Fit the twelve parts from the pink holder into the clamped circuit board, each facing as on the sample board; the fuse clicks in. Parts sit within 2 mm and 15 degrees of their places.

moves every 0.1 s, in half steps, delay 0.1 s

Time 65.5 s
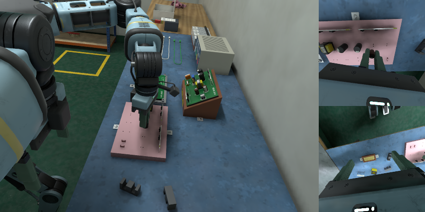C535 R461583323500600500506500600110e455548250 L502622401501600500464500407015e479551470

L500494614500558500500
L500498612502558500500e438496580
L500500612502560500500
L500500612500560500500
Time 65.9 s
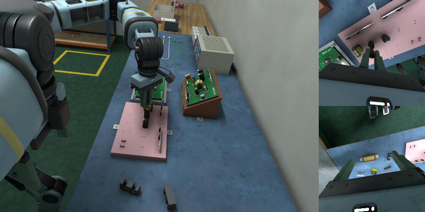C535 R461583323500600500506500600110e456549250 L502621426500600500428500431015e466551490

L500500614500560500500
L500502612500558500500
L500508612502558500500
L500514610502558500500e440508536
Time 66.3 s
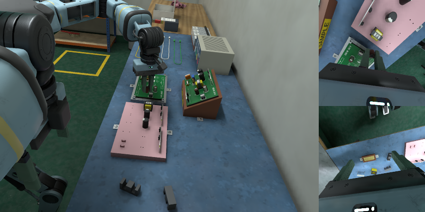C535 R461583323500600500506500600110e456549250 L502621451500600499405500469015e450554505

L500524594500550500500
L502530576500540500500
L500534548502526500500
L502530524500514500500
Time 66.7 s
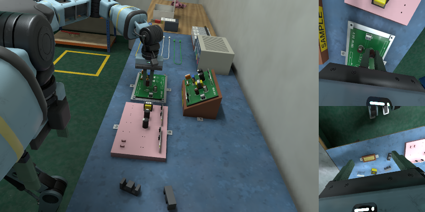C535 R461583323500600500506500600110e456549250 L502627470500600500400500502015e439556511

L500524508
L500518500
L500512500
L500506500
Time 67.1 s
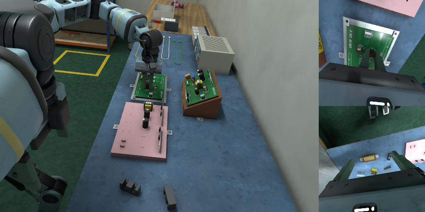C535 R461583323500600500506500600110e456548250 L502632472500600500400500506015e438558511

L500502500500500498500
hold
hold
hold
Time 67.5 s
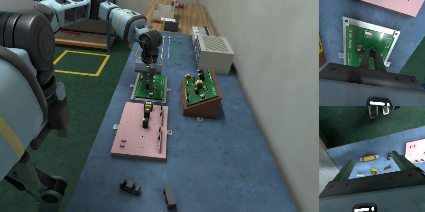C535 R461583323500600500506500600110e456548250 L502632472501600500400501506015e438558512

L500502498502500500500
hold
L500504500
L500506500
L500508500
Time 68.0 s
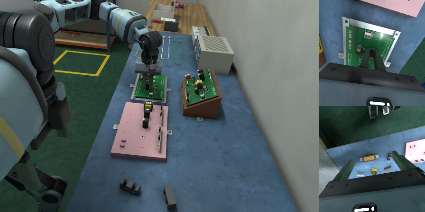C535 R461583323500600500506500600110e456548250 L502633472501600501400501506015e438558511

L500506500
L500506500
hold
L500502500
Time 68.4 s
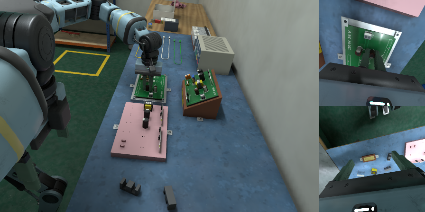C535 R461583323500600500506500600110e456548250 L502634472501600501400501506015e439559511

hold
hold
L500502500500500500510
L500502500500500500507
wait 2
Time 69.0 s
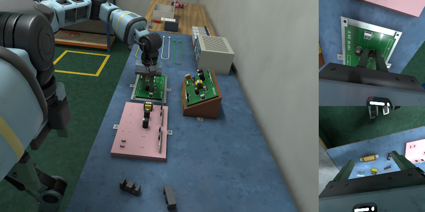C535 R461583323500600500506500600110e456549250 L502634472501600501400501506022e439559511

L500496500
L500486500
L500474498
L500466492
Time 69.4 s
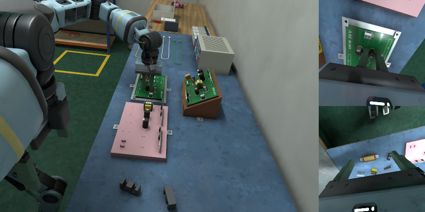C535 R461583323500600500506500600110e456549250 L502632472501600501400501506022e439559511

L502466474
L504472452e528486486
L506482430500500502522e540484480
L506492408e560486466
